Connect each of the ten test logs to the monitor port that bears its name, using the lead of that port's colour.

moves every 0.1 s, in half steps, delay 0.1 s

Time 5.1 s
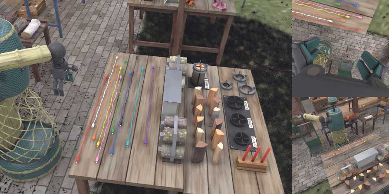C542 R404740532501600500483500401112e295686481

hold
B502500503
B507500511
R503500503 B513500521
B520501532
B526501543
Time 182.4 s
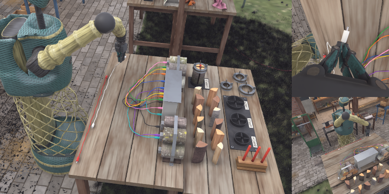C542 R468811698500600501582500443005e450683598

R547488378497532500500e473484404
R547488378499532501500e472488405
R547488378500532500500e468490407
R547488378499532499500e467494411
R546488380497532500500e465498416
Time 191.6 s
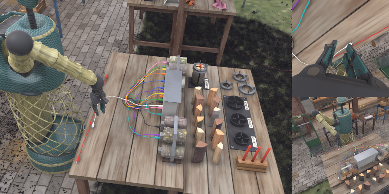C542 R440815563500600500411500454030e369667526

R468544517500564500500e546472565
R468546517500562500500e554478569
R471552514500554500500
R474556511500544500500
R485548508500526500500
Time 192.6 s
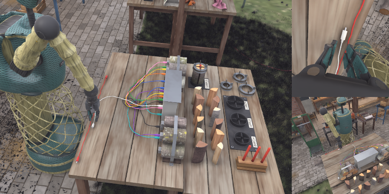C542 R431834568500600499400500510030e391664550

hold
hold
R499500499
hold
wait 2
R503514503500496500490e509514490
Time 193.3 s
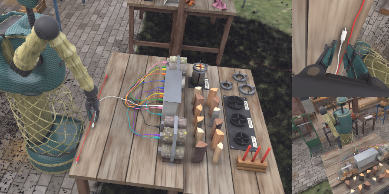C542 R431834567500600499400500510030e391664550

R506526503503492500500e524522492
R506528503e529520504
R504522501500498500500e525514509
R501512501
R503504500
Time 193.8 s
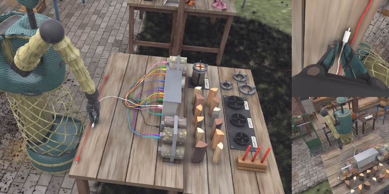C542 R432840568500600500400500506020e397669550

R508500500
R511500499
R508498500
hold
R497500500
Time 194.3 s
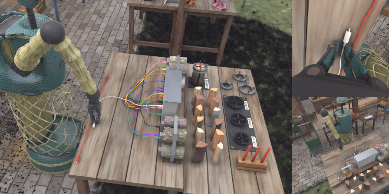C542 R434840568500600500400500506020e397669549

R495502503
R496506502
R499508501
R500508500
hold
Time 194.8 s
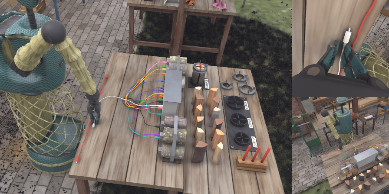C542 R433841568500600501400500506020e398670550

R500506500500500500480
hold
hold
hold
hold
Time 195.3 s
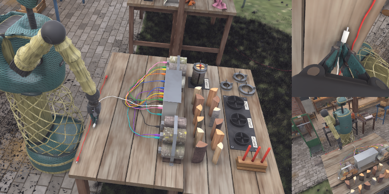C542 R433841568500600500400499506006e398670550

hold
R500484500500498500500
R503458500500494500500e448482465
R507426495500486500500
R516404485501476501500
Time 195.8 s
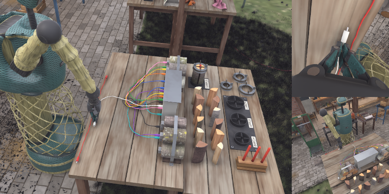C542 R434832567500600500400500500006e388666544

R541402467501464501500e391500406
R565414448500458500500e412524403
R585436431500456500500
R595456421500454500500
R600470418500454500500e504562439
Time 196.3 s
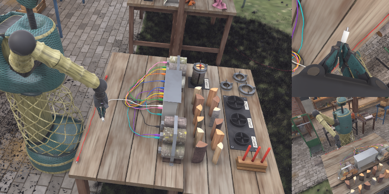C542 R452811553499600501407499463006e369673521

R603476418501454499500e515564447
R603478415500454497500e526560459
R603478415500456497500e532556470
R601480416499456499500e540556476
R601480416499454499500e546556485
